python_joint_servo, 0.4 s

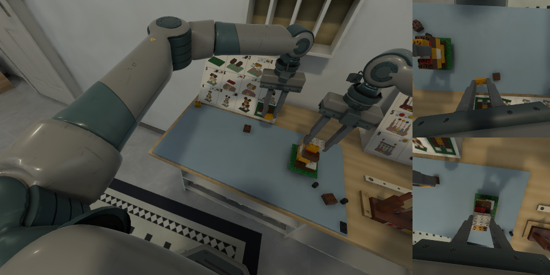R joints 97 35 -95 100 -79 84 64, 602 -143 143, -6 10 -99, 0 -99 -11, 47. L joints 97 14 -96 75 98 -87 72, 687 29 144, -1 0 -100, -19 98 0, 30. Torso joints 575. Camera 127 33 577, 59 29 -75, 43 -90 0
right.servo_j([1.697, 0.612, -1.665, 1.741, -1.378, 1.462, 1.109])
right.gripper.move(0.047)
left.servo_j([1.690, 0.237, -1.678, 1.307, 1.709, -1.525, 1.249])
left.gripper.move(0.030)
torso.move(0.575)

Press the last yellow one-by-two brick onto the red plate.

right.servo_j([1.705, 0.612, -1.661, 1.741, -1.370, 1.469, 1.109])
right.gripper.move(0.038)
left.gripper.move(0.000)
